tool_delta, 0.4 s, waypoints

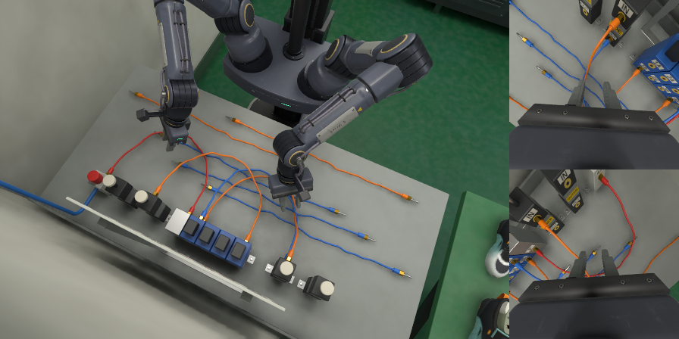R -259 884 414, -36 92 -16, -40 0 92, 29. L 106 899 225, 9 92 -38, -97 0 -23, 34. Base. Camera 1060, 0 94 35, 100 0 0

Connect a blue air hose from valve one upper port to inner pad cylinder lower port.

R482542494480499545500 L500435510520500452500 B500500500
